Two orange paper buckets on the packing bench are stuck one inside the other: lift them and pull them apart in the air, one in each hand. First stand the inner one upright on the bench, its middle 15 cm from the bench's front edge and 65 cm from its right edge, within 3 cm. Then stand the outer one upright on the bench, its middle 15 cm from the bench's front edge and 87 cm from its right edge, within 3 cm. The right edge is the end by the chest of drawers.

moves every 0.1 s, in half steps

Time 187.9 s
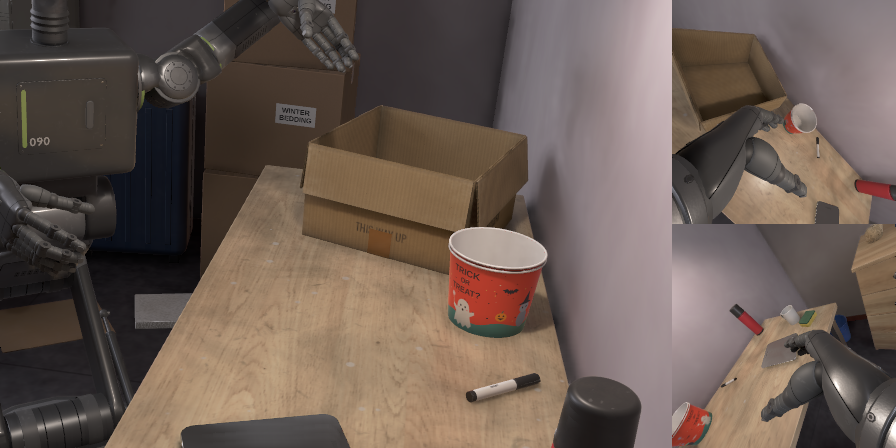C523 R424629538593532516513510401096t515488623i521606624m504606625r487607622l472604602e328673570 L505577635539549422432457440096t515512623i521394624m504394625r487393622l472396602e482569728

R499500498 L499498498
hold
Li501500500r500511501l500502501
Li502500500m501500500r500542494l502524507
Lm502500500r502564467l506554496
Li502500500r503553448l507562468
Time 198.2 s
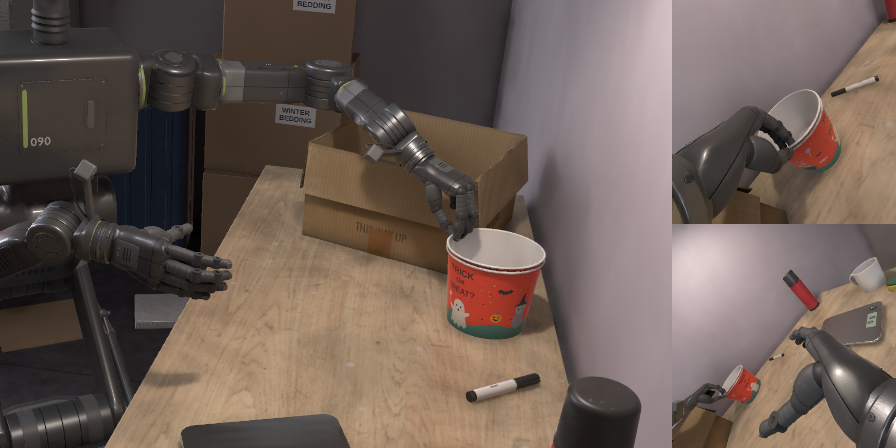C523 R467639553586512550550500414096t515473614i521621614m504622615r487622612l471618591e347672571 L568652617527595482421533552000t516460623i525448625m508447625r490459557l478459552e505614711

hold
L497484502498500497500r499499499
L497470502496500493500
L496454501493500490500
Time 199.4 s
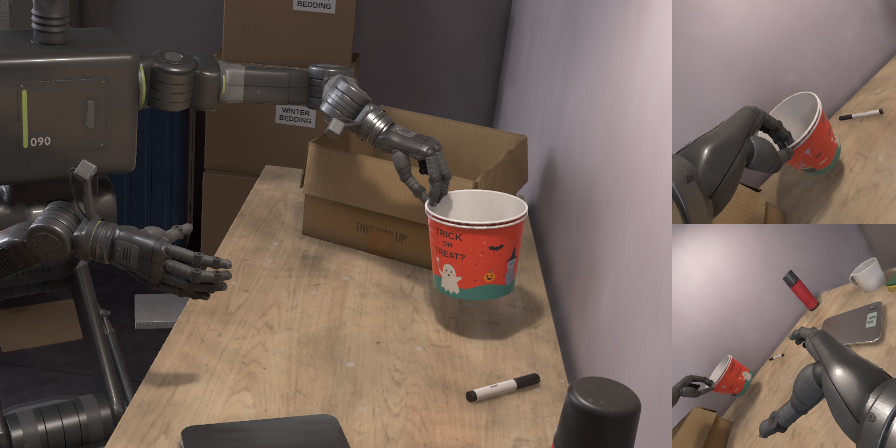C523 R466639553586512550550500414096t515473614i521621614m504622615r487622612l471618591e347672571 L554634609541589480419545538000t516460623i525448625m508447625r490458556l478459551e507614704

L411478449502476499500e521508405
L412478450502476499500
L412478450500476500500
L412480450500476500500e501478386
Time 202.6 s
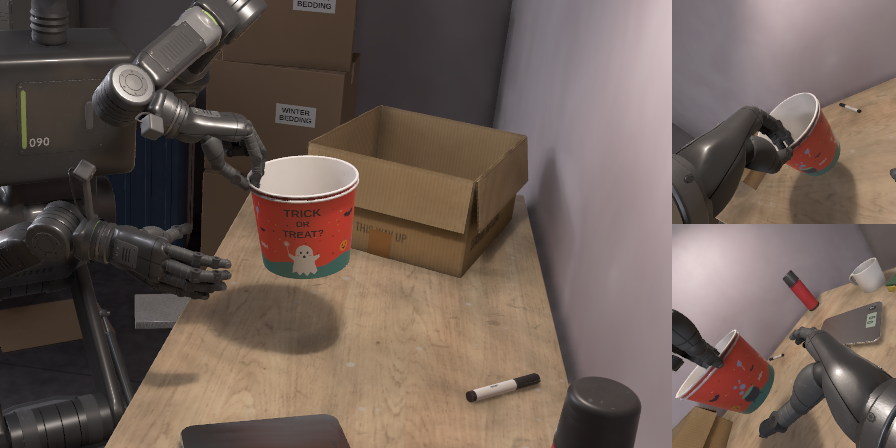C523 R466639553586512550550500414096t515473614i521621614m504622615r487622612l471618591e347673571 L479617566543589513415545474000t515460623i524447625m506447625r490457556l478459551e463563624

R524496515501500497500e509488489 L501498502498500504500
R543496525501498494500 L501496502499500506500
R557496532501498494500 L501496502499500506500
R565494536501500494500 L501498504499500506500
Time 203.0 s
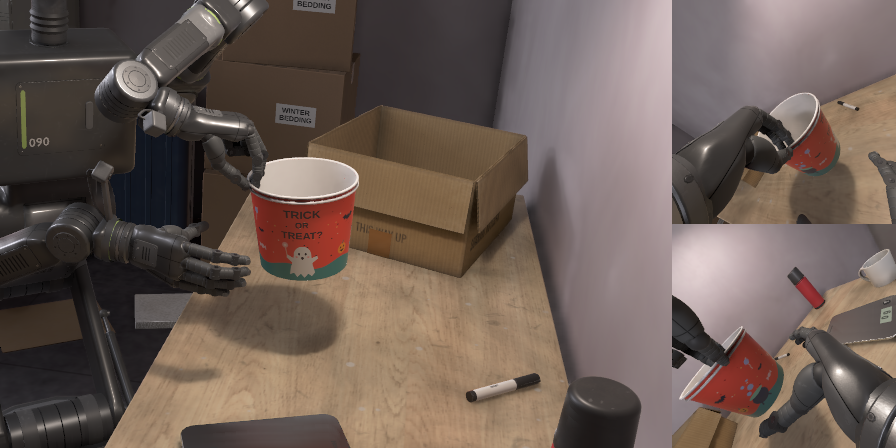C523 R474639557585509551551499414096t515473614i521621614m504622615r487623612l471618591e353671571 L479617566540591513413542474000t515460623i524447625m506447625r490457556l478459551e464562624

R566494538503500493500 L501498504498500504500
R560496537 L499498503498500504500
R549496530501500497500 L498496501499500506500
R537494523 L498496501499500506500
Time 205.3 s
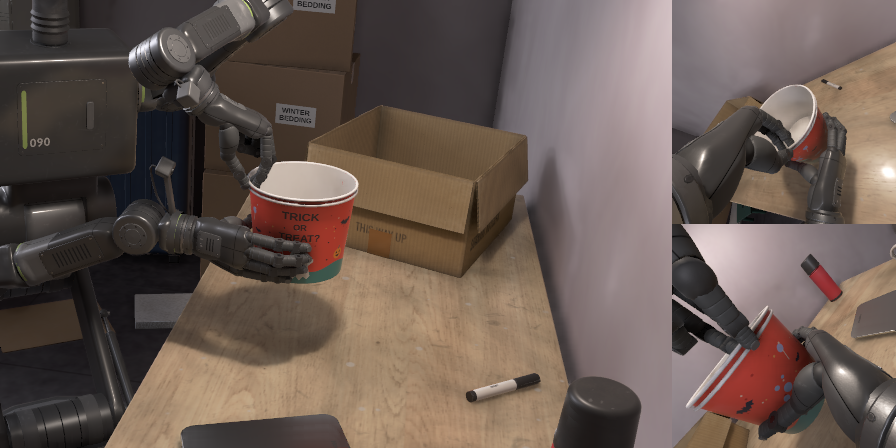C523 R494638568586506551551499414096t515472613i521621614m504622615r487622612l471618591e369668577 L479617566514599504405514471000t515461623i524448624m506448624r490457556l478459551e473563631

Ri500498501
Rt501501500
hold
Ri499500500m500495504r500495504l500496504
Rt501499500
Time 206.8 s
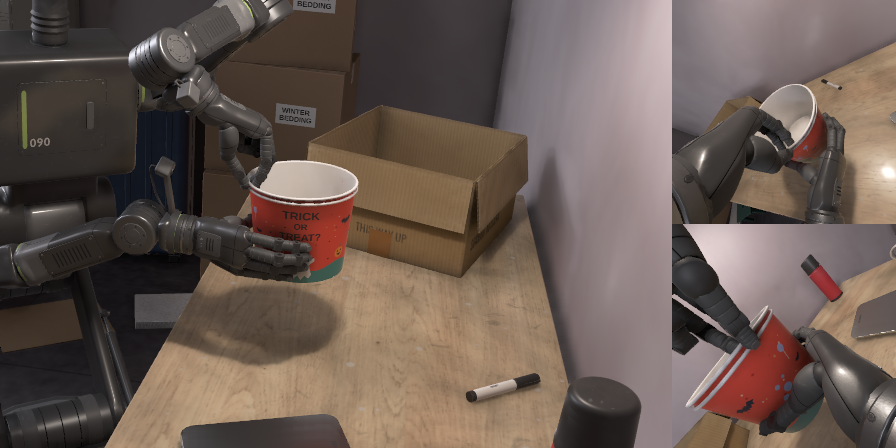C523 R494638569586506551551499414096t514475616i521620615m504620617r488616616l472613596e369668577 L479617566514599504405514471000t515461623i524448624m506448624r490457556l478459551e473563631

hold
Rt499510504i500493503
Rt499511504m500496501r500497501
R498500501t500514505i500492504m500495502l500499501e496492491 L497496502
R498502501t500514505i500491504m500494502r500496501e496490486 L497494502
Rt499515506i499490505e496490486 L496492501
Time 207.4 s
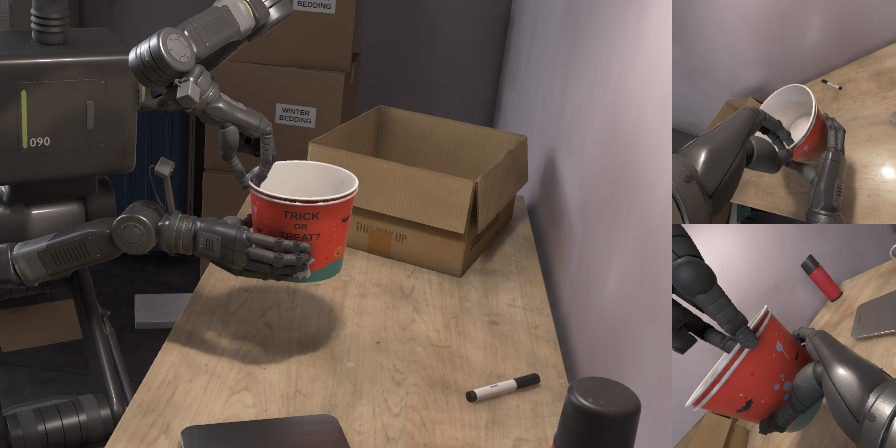C523 R494638569586506551551498414096t515476616i521620615m504619617r488616616l472612597e368667576 L480616566514599504405514471000t515461623i524448624m506448624r490457556l478459551e473562631

R500504500t499516506 L496490501
R501506502
R501508502t497518506i499489504m500494502 L496488501
R499508503 L494486502
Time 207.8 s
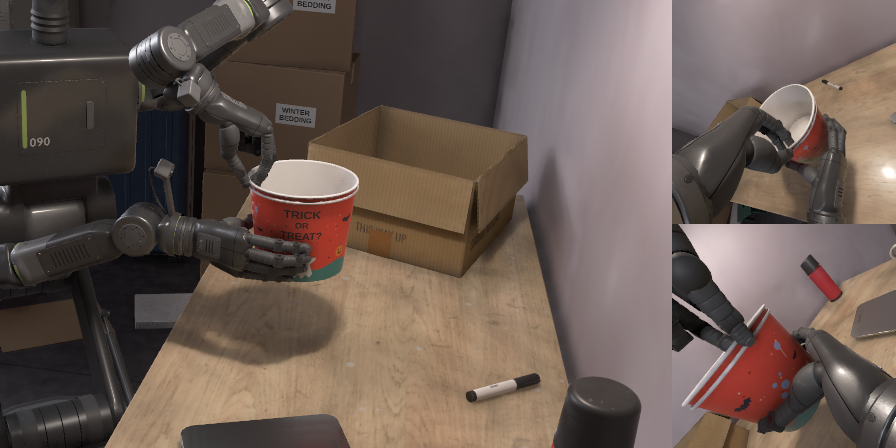C523 R494638568586505551551498414096t517476616i522619616m505618618r488615616l472611597e368667575 L480616566514599504405514471000t515461623i524448624m506448624r490457556l478459551e473562631

R501510502t495519506i499489504m500494502r501497501 L494484502
R501512502t494520507i499489505m500493502 L494484502t501470485i495515493m499517489
R501514502 L496484501
R499508503t496522506i499488505m500493502r500497502l500499501 L494486499
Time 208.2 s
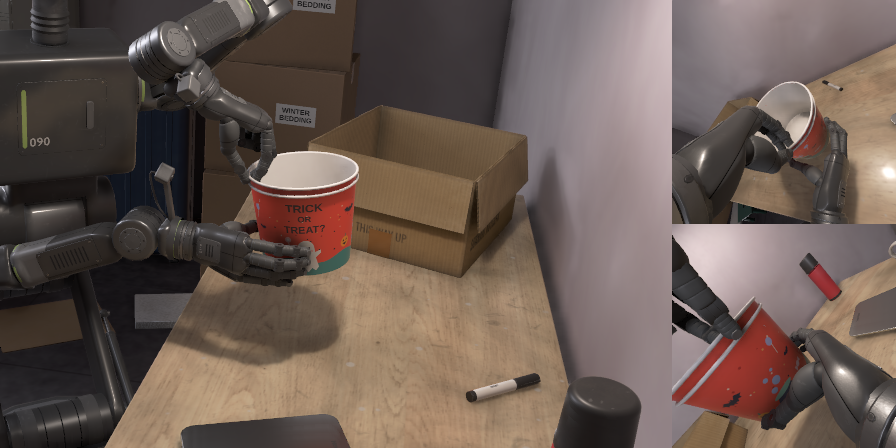C523 R494641568586506551551499414096t512485620i521614618m505613619r489613617l472611597e368667575 L480614566514599504405514471000t514461624i522449624m506449624r490457556l478459551e473562632

R499504503t499521505i499487504m500493502r499500500l500498501
Rt502508502i499492503m499498502r499501500l500498502 L496494501
Rt503499500i500497501m499501501r499501500l500498501
Rt503493499i500501501r500502500l500498501 Lt502468483m499516490
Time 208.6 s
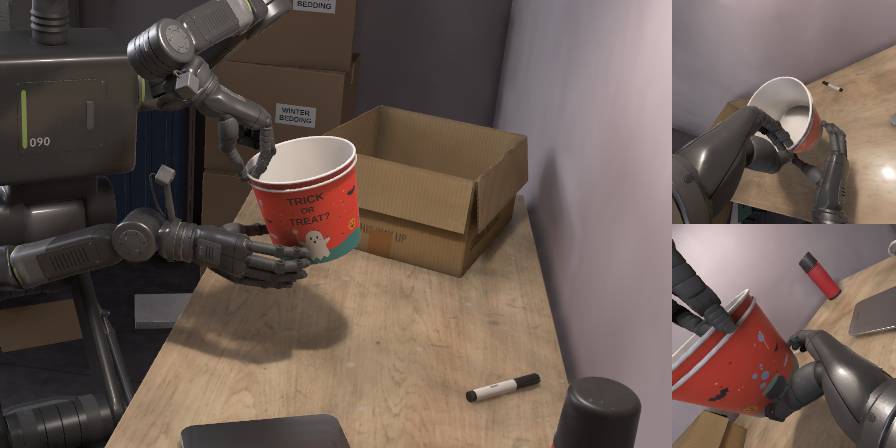C523 R494641568586506551551499414096t513492622i520607621m504610621r488613617l472609599e367668575 L479613566514599504405515471000t514462624i522449624m506449624r490457556l478459551e472561632

Rt503492498i500503500l500497502
Rt502495499i500502500m500500501
Rt501501500i500499500r500499500l500500501
Rt499505501i500497500m500499500l500501499
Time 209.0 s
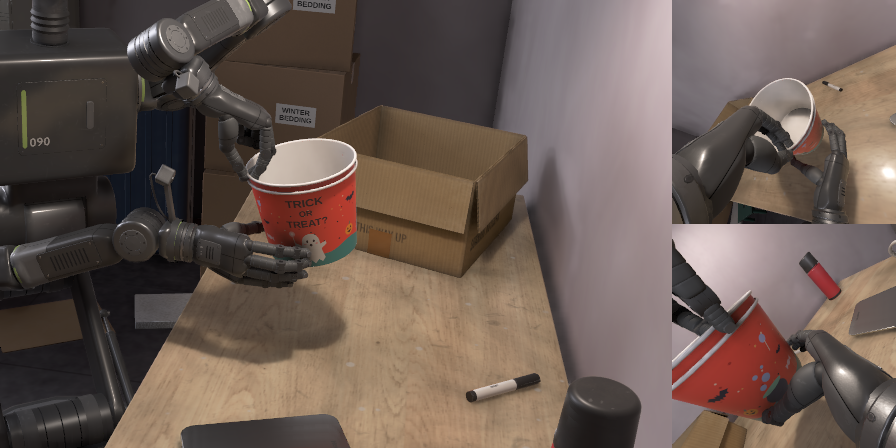C523 R494641568586506551551499414096t514487621i520610621m504611622r488614617l472607600e368668575 L479613566514599504405514471000t514462624i522449624m506449624r490457556l478459551e472561632

Rt499504501i500499500m500501499r500500499l500502498
Rt499501500i500500499m500502498r500502499l501501499
Rt500499499i500501499m500504498r500504498
Rt499498498i500502498m500504497r500504498l499506495
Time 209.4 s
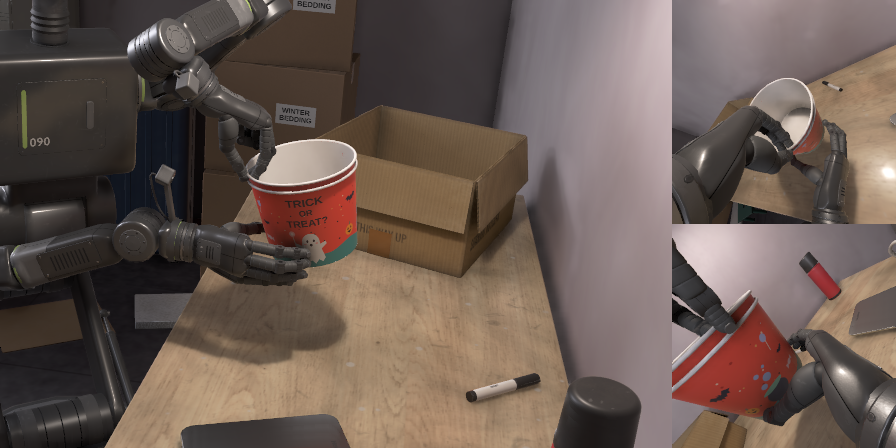C523 R494641568586506551551499414096t513488621i520611619m504612620r488615616l473606601e368668575 L479613566514599504405514471000t514462624i522449624m506449624r490457556l478459551e472561632

Rt503490496i501508495m500506496r500505497l499513490
Rt502487494i501511493m500506497r500504497 Li498513494m499515492
Rt505486492i501512493m500505498l499508493
Rt500490492
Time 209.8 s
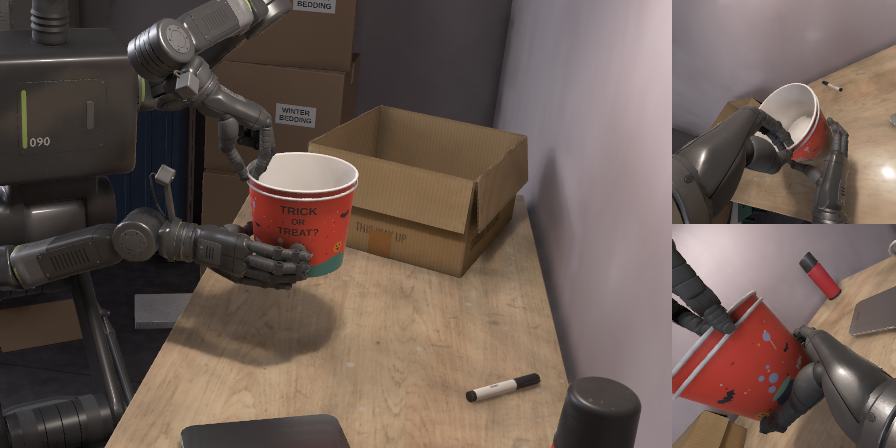C523 R494641569586506551551499414096t516476615i521624612m504620616r488621613l472616593e368668575 L479613566514599504405514471000t514461623i523450624m506449624r490457556l478459551e472561632

R498494501t500492493i500502500m500501500
R497486502t499494494i500497503r500501500
R496476505502500499500t501498497
R496470505t501505504i500498501m500497501r500497502l500500501
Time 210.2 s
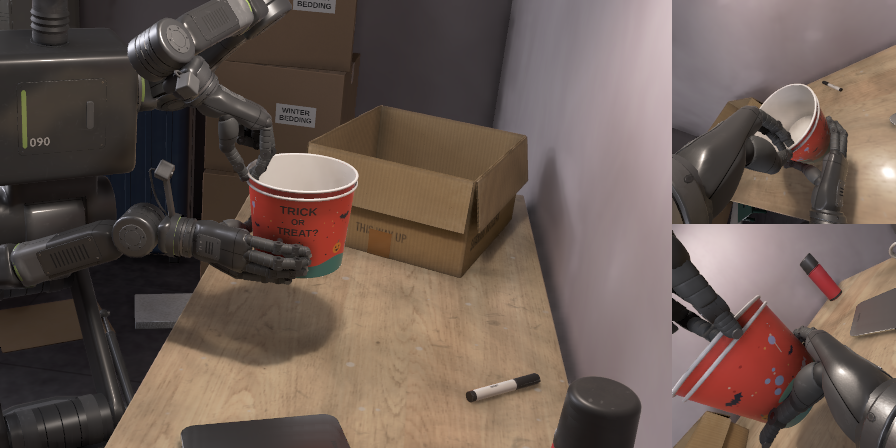C523 R494638569586505551551499414096t514467608i521623613m504622616r488622613l472615594e368667575 L479613566514599504405514471000t514461623i524449624m506449624r490457556l478459551e472561632

R496472505t501506505
R495476503t501506505r500497502
R497482502t501503503i500499500
Ri500498501m501497501r500499501
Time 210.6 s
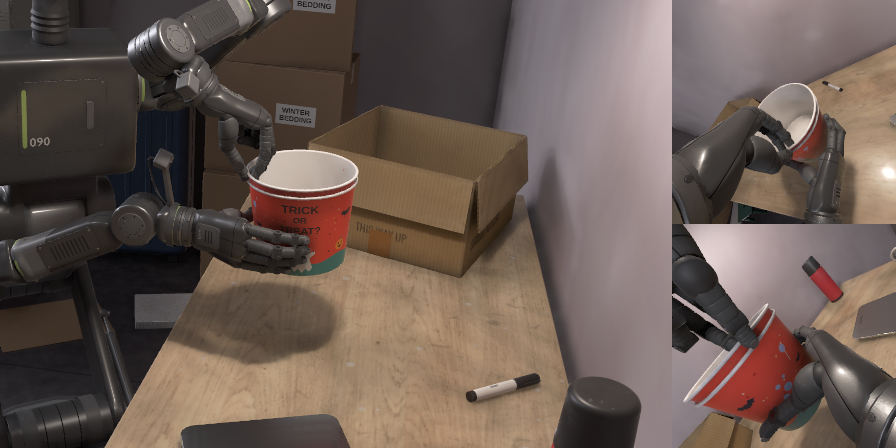C523 R493634569586505551551499414096t514471613i521622613m504621616r488618615l472614594e369666575 L479613566514599504405514471000t514461623i524449624m506449624r490457556l478459551e472561632

Rl500500501
Ri500498501r500499501
hold
Rm500498501
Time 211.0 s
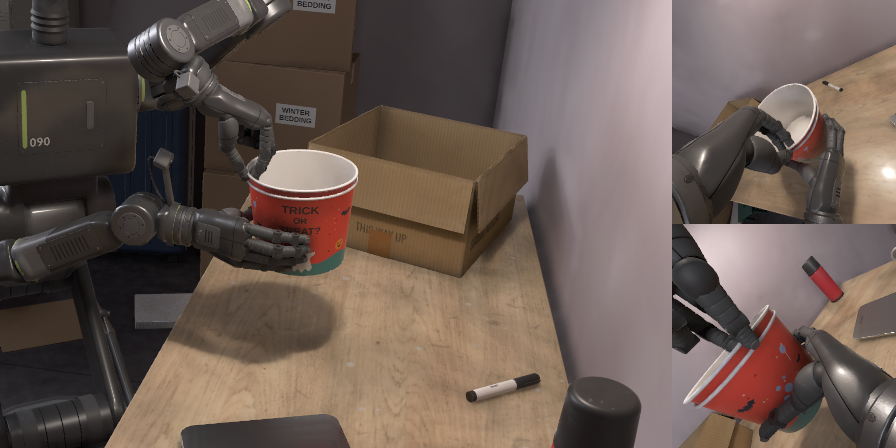C523 R493634569586505551551499414096t514471613i521621613m504620617r488617616l473613596e369666575 L479613566514599504405514471000t514461623i524449624m506449624r490457556l478459551e472561632

hold
R498496504l499501499
Ri500498501m500498501r500499500
Rt501501500i500497502m501497502r500498501l499500500
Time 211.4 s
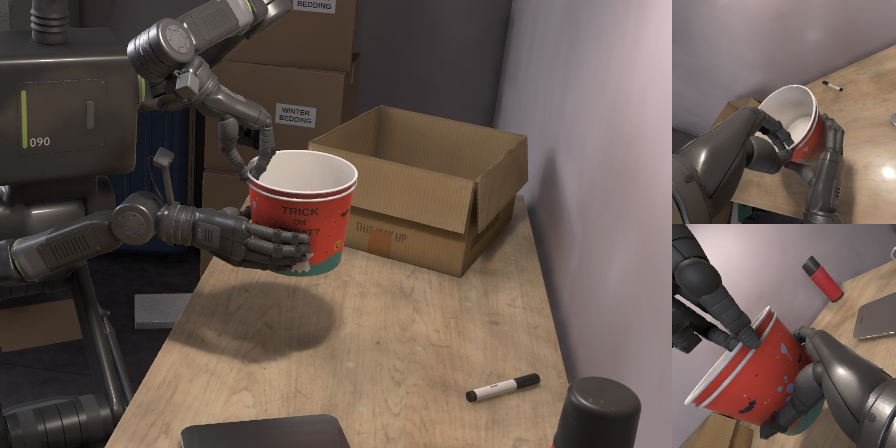C523 R493634569586505551551499414096t514472614i521621614m504619617r488617616l472611597e369666575 L479613566514599504405514471000t514461623i524449624m506449624r490457556l478459551e472561632

R499498503t501501501i500496503m501496503r500497501l499500500
Rr500498502
Rt500499500i500498502
Rt500499499m500497501l500501499 Lt503468484
Rt499500500i500498501
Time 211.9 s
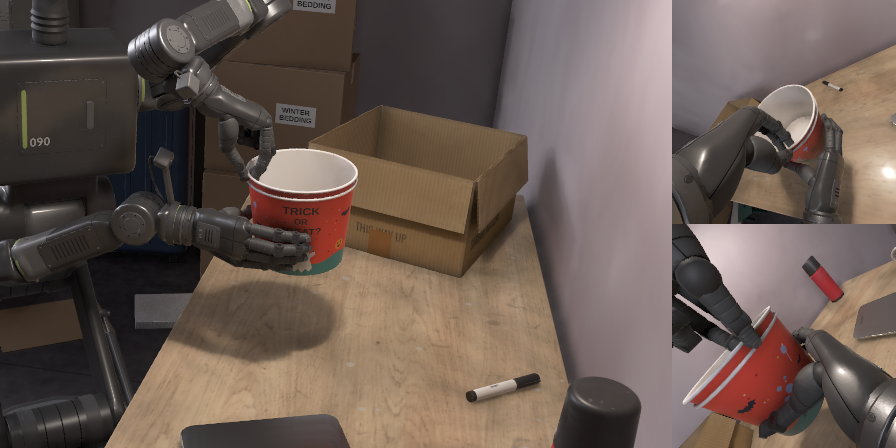C523 R493634569586505551551499414096t515473614i521620615m504618619r488615618l472609599e369666575 L479614566514599504405514471000t514461623i524449624m506449624r490457556l478459551e472561632

Rt499502501i500496502m500496501
Rt499504502i500495503m500495502r500497501l500501500
hold
Ri500495502r500496501
Rt499503501i500494502m500494501
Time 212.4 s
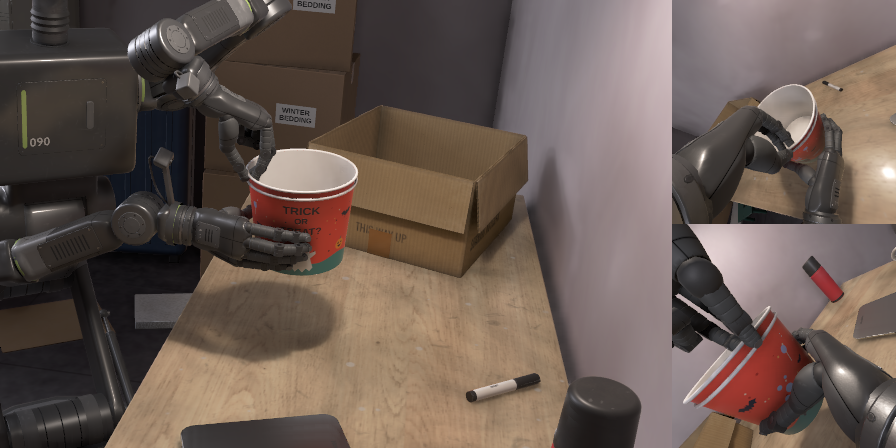C523 R493634569586505551551499414096t515475616i521619616m504618620r488614618l472609599e369666575 L479614566514599504405514471000t514461623i524449624m506449624r490457556l478459551e472561632

hold
Rt498504501i500493503
hold
Rt498504502i500492504m500493502r500495502
L497496502
R498500501t498505502i500490504m500492502r500494502 L497494502
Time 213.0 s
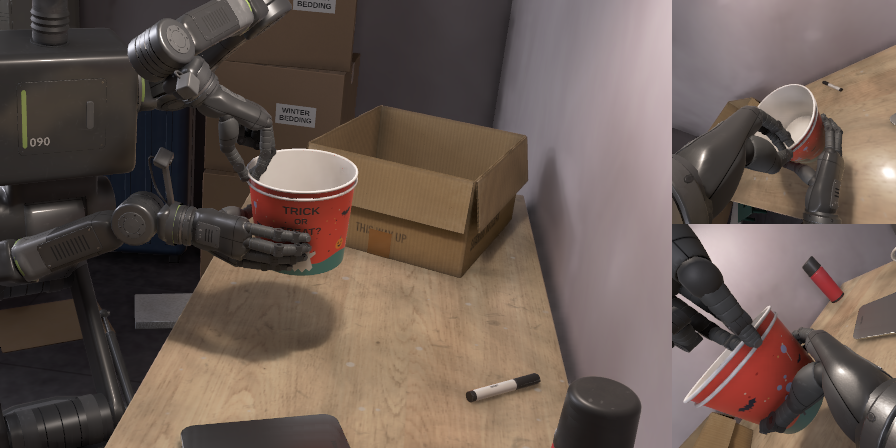C523 R493634569586505551551499414096t515476617i521619616m504618619r488614618l472609599e369667575 L479614566514599504405514471000t514461624i524449624m506449624r490457556l478459551e472561632

Rt498506502i500490504m500491502r500493502 L496492501
R499504503t497507502i500489504 L496492501
R501504502 L496492501
R501506502t495509503i500489505 L496490501
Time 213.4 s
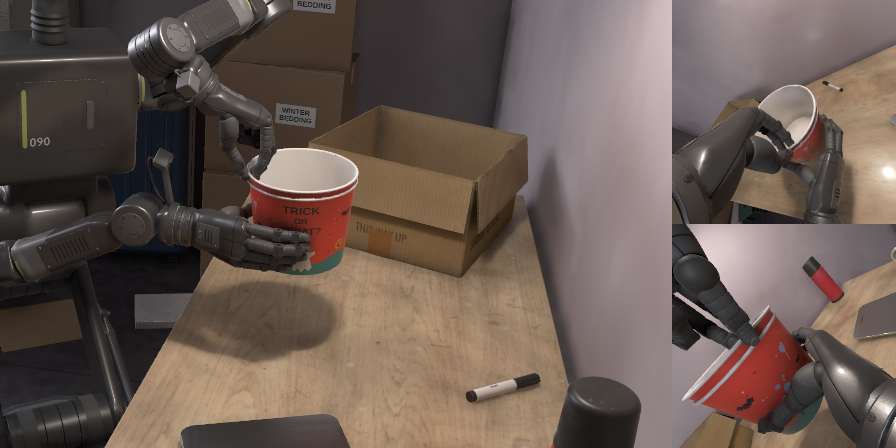C523 R493634569586505551551499414096t517476617i522619616m504617619r488613618l472609599e369667575 L479613566514599504405514471000t514461623i524449624m506449624r490457556l478459551e472561632

R501506502
Rt493511503i499488505m500491503r500493503
hold
Rt493512504i499487505m500490503r500492503
Rt492513504i499486505r500490503 Lt504468484i496515493
hold
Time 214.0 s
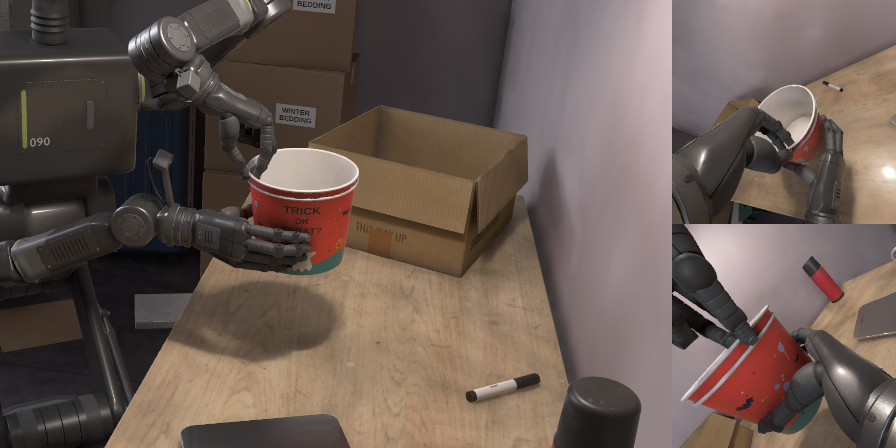C523 R493635569586505551551499414096t516476617i522618617m505616620r488612619l472609599e369667575 L479613566514599504405514471000t515461624i525449625m506449624r490457556l478459551e472561632

R499506503t492515504i499486505m500490502r500490503 L496490501
R501508504500500500500 L496488501
R501508504t492517505i499485505m500489502r501490503 L496486501
R502510503 L494486499
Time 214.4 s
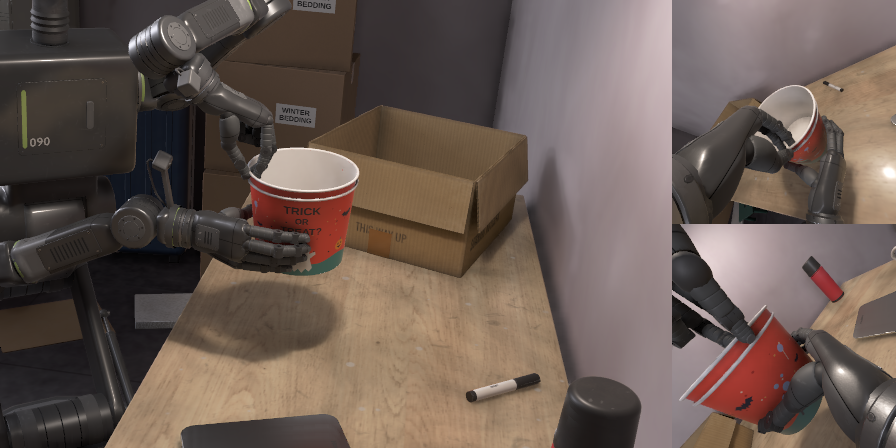C523 R493635569586504551551499414096t517476617i522617617m505616620r489612619l472609599e368667575 L480612566514599504405514471000t515461624i525449625m506449625r490457556l478459551e472561632

R502510503t491518505i499484505r500489504 L494486499
R501512504t491520505r500489504 L493486500
R501510504t491521505i500484505r500490503
Rt491522506m501490502r500494502
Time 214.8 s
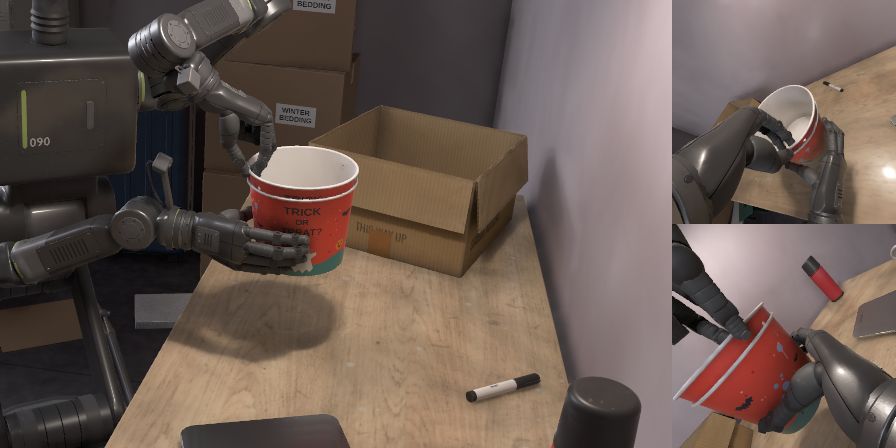C523 R493636569586504551551499414096t516476617i522616617m505615620r489611620l472609599e368667575 L479612566514599504405514471000t515461624i525448625m506449625r490457556l478459551e472561632

hold
hold
R501510504 L494486499
R501514504t493522506i499484505m499489502r499492502 L494482499
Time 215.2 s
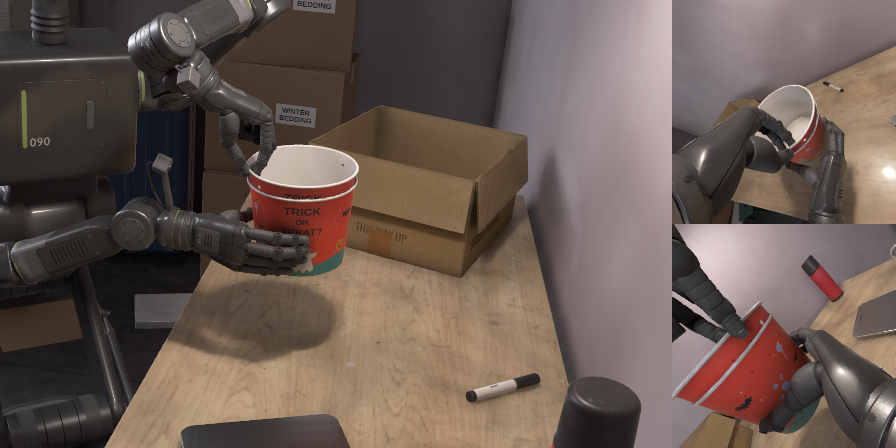C523 R493636569586504551551499414096t515476617i523615617m506614620r489611620l472609599e368667575 L479611566514599504405514471000t515461624i525448625m506449625r490457556l478459551e472561632

R501520504t493525506i499482506m499487503r500485504l500498501 L494476499t503468483i494516491m499515491
R503526505 L494474499
R502530506499500503500t495526506r500490503l500498502 L494470499
R501524504t502517503i499486505m499493504r499500500l500497503 L496474501
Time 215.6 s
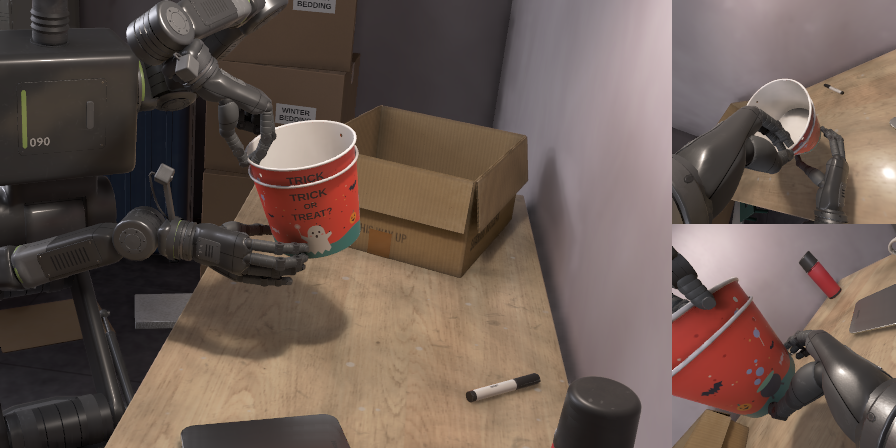C523 R493641570586505551551500414087t508498623i522600623m505601623r489597623l472608600e368669576 L479607566514599504405515471000t515462624i523449624m505449624r490457556l478459551e470560632

R498522501497500502500t504515505i499488506m499491503l500493505 L497474499i497515493m499514493
R498522501496500505500t506503503i499494504m499494502r499504499l500490506 L497474499
R499522503t505499501i500497500m500491500r499504499l500489505 L496474501
R499522503498500504500t504490498i500502498m500496499l500489505 L497474502t503467482m498512493
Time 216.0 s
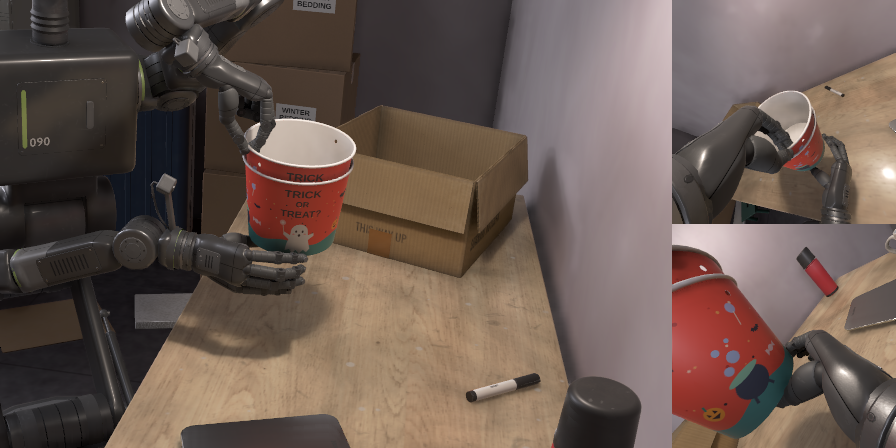C523 R494647570586508551551499414072t514505626i521592627m504592626r488602622l472595607e367669577 L479602566514599504405514471000t515461624i522448624m507451624r490457556l478459551e469558632

R499522503498500504500t502483496i500511497m500513499r500506499l500504498 L497476499502500499500
R498522501498500504500t501490498i500507499m500509500r500498499l500505498 L497476499501500494500t502469484i498517492m498512493
R498524501498500504500t500490499i500506500m500512500r500502500l500509495 L496474501502500492500t502471485m498515491
R497518502t500494499i500506499m500506500r500503499l500507496 L496478501t502473487i497519491
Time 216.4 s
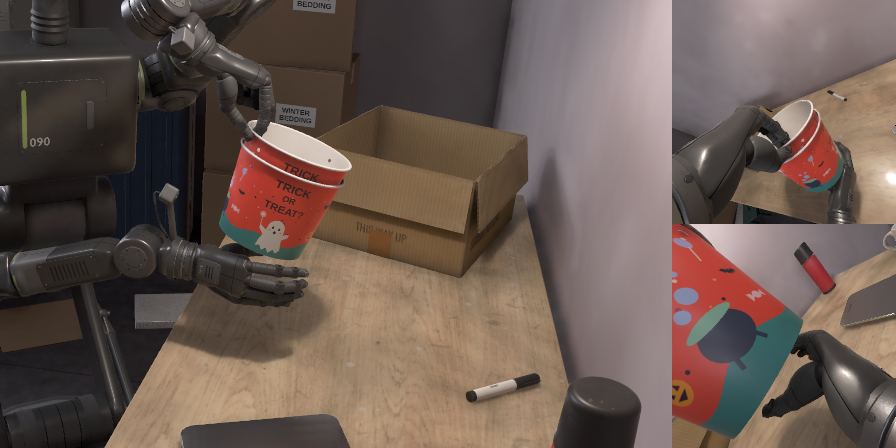C523 R494652570585511551552499414096t515490624i521601625m504603626r488604622l472600605e366670577 L479597566517598505406518471000t515456622i521447625m506449625r490457556l478459551e467557632

R497508502498500501500 L496488501501500497500e486494497
R498502501m500503499
Rr500501500 Lt501472485i495517491m498517490
L499496503
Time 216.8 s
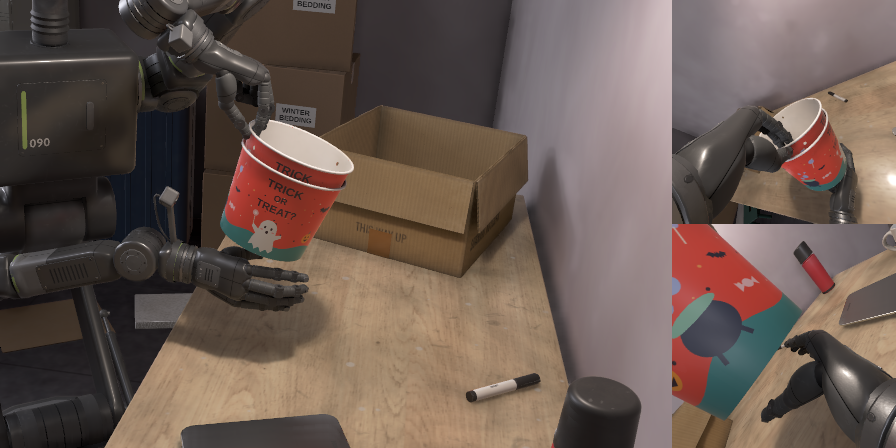C523 R494653570585512551551499414096t515487623i521606624m504607625r487608621l472604603e366671577 L478597565518598505406518471000t515457623i524449625m506448626r490457556l478459551e465556632

hold
L497498502m499518489
L496498501
hold
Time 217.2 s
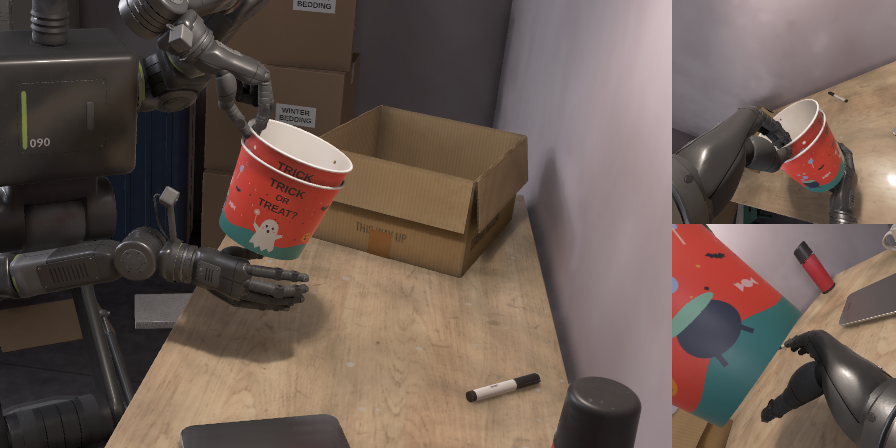C523 R494653570585512551551499414096t515487623i521606624m504607625r487608621l472604602e366671577 L478597565518598505406518471000t515457622i522448625m506449626r490457556l478459551e465556632

hold
hold
Lt502473486m499518488
hold
R494498499t500496498i500504498m500504499r500504498l499506496 L498498501501500497500
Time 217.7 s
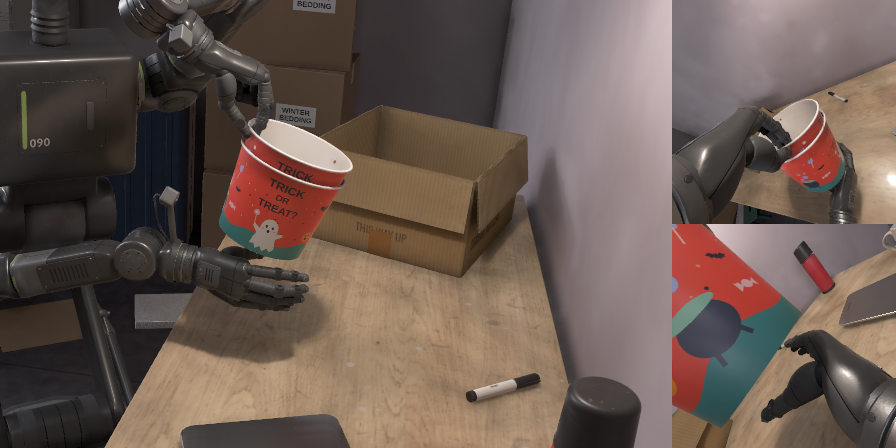C523 R494653570585512551552499414096t515487623i521606624m504607625r487608621l472604602e366671577 L478597565518598505406519471000t515457623i522448625m506449625r490457556l478459551e465556632

R485496496t500490495i500511494m500509495r500509495l500506496 L496498501503500491500
R472496490t500487492i500515491m500511492r500513492l500510492 L494498502504500485500
R457494483t499488492i500514491m500511492r500510493 L493498500506500479500e475494490
R451486480t497493495i500511493r500507495l500506495 L493500500506500477500
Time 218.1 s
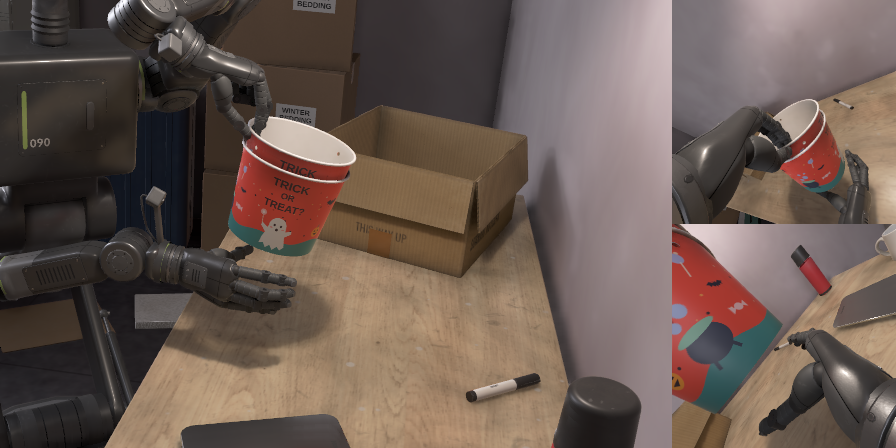C523 R488652567585512551551499414096t515474615i521619618m504620617r487620613l473611597e361671575 L478597565529595509409530472000t515457623i522448625m506449625r490457556l478459551e462555631

R455470482502500499500t500497498i500507494 L493506500506500477500
R468454488506502498500t501499499i500502497l499504497 L494516502507500481500e478502486
R489440495508502497500l499504496 L498530501504500488500t501473486e487506487
R501432502508502497500l499504496 L498538501
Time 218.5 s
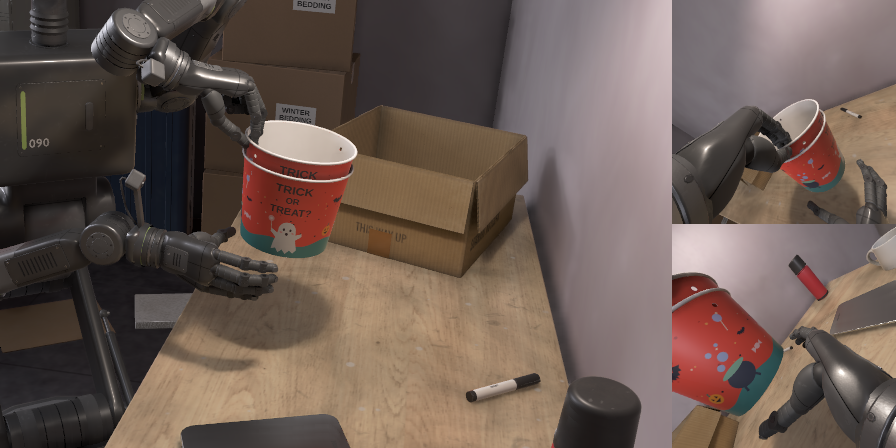C523 R483643565586509550550502414096t514472614i521622614m504622615r487622612l472615594e357671572 L478601565540591512413541474000t515457623i522448625m506449625r490457556l478459551e458555628

R508430504508504497500l499504496 L499542503
R508434504506504498500 L499540503
R510444508506502498500 L499528503
R513456508 L499516503
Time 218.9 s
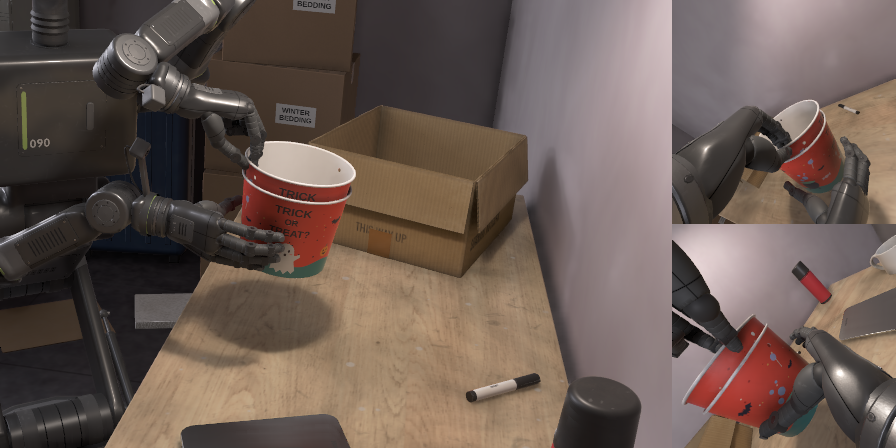C523 R485631566587505549549506413096t514473614i521622614m504622615r487622612l472617592e363668572 L478609565539591512413541474000t515457623i522448625m506449625r490457556l478459551e459558626

R519472514503500498500 Lt500474487m498519488
R522484514 L498498501499500503500
R522492514 L499496503497500509500
R518494512e514490500 L499496503496500515500
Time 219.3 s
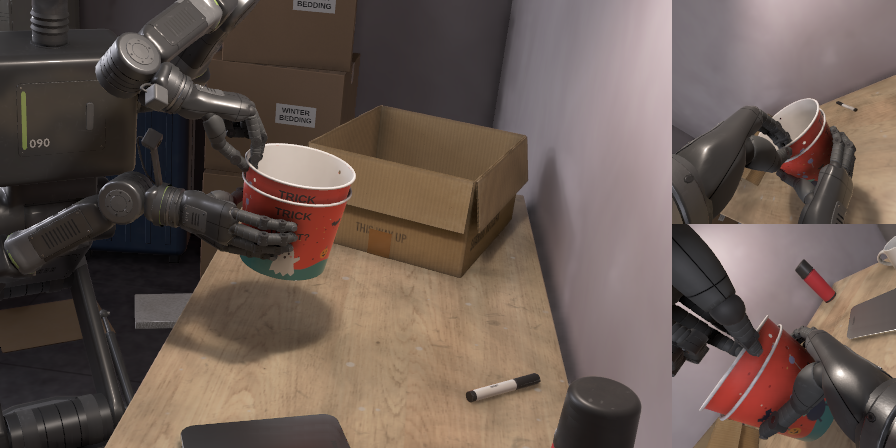C523 R489628568587504549549506413096t514472614i521622613m504622615r487622612l472617592e368666574 L478609565535593511411537473000t515458623i522449625m507449625r490457556l478459551e461558627

Re507492496 L502496503495500518500
Ri500499501 L501496502493500519500
L501496502493500519500
Rt502499499 L499494503495500518500
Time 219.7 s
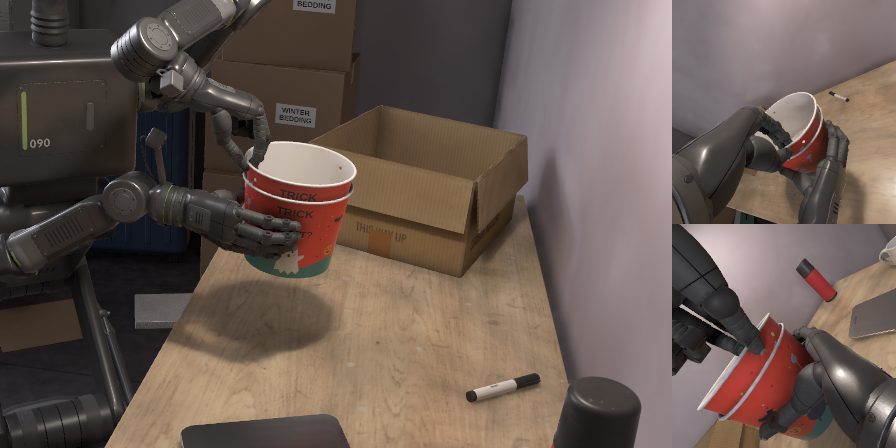C523 R490628569587504549549506413096t514472613i521623614m504622615r487622612l472617592e369665573 L479609565523597507407524472000t514458623i522449625m507449625r490457556l478459551e465558630

hold
Rt502500500i500498501
Rt501501501
Rt500504502i500496502m500499500r500495504l500497503
Rt500504503m500498501r500494504l500496503
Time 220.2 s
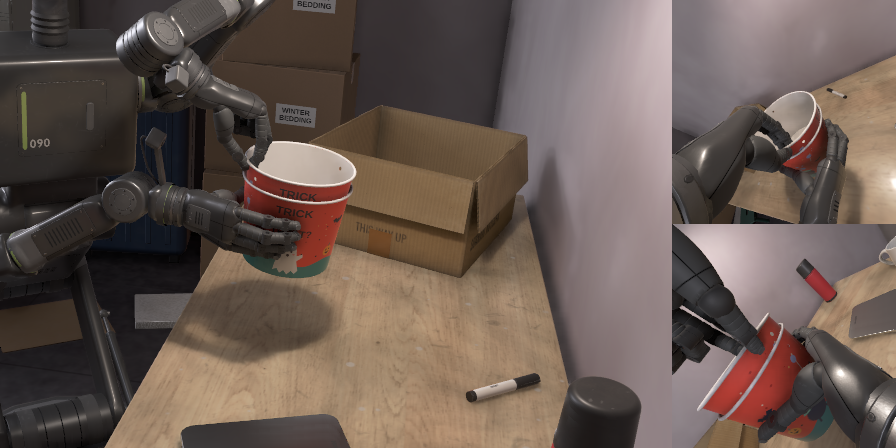C523 R490628569587504549549506413096t515470612i521622614m504622615r487622612l472617593e369666573 L479609566520598506407521472000t514458623i522449625m507449625r490457556l478459551e466558631

Rt500505503i500495503m500498501l500496503
Rr500498501
Ri500496502
L497498499498500501500
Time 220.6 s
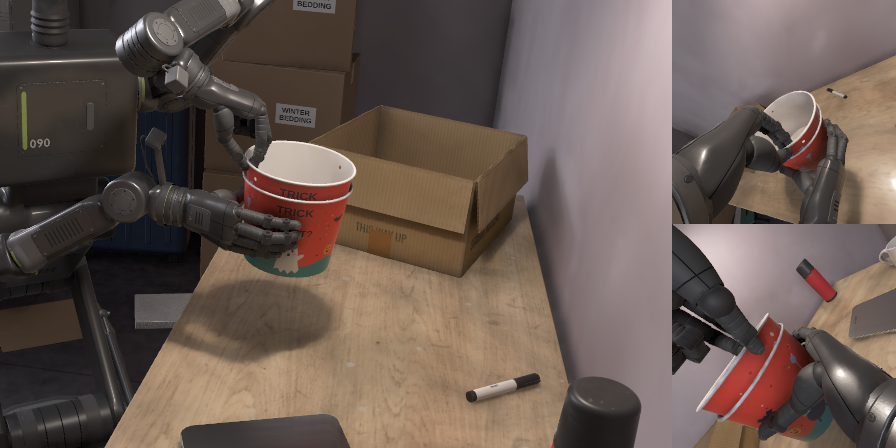C523 R490628569587504549549506413096t515472614i521621615m504621616r487618615l472613596e369666573 L479609566521598506407522472000t515458623i522449625m507449625r490457556l478459551e466558630

R499498503t500502501
R499502503m500498500r500498501 L498496501
R499504503 L498492501
R498506501 L497490502
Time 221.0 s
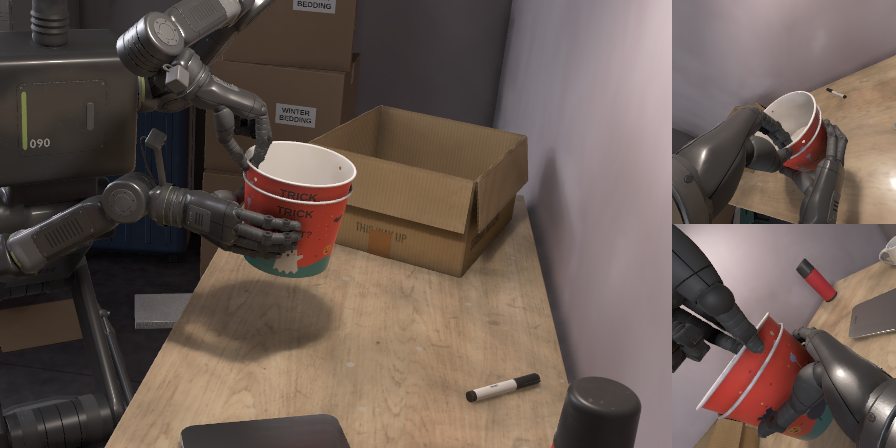C523 R490628569587504549549506413096t516473614i522621614m504620616r487618615l472613596e369666573 L479609565520598506406521471000t514458623i522449625m507449625r490457556l478459551e466558631

R498508501t497500500i499496502m500499501 L497488502i497516492m497519487
R499510503 L497488502
R499508503t496503501i499494503m500497502r501498501l500499502 L498488501
R499508503 L498488501
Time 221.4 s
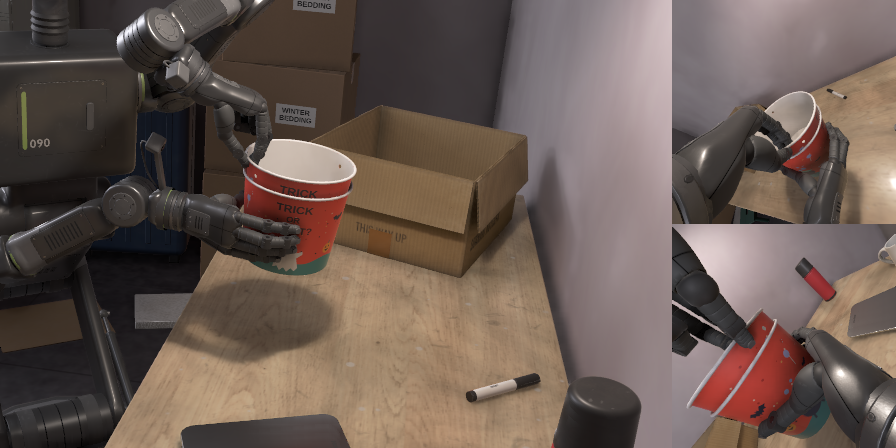C523 R490630569587504549549506413096t516473614i521620615m504620616r488617616l472613596e368666574 L479608565520598506406521471000t514458623i523449625m506449625r490457556l478459551e466558631

R498508501 L497488499
R498510501t497503501r500498501 L496488501
R499508503t498504502i500494504m500497502l500499501 L496488501
R499508503t498505503i500493504m500496502r500498501 L498488501
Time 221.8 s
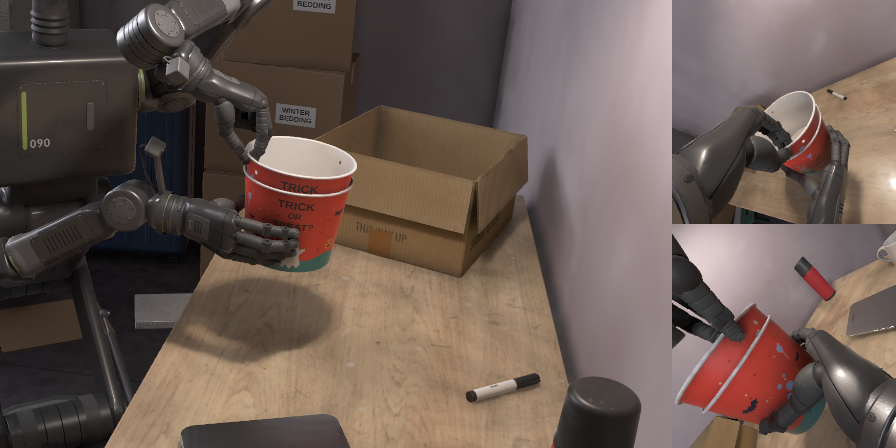C523 R490631569587504549549506413096t515476616i521618616m504618617r488616616l472611597e368667574 L479606565520598506406521471000t514458623i523449625m506449625r490457556l478459551e466557631

Rt498506503i500492504m500496502l500498501
Rt497508503i499491504m500495502r499498501l500497502
R499500503t497510503i499491504m500495502
Rt497510503i499490504m500494502r500498501
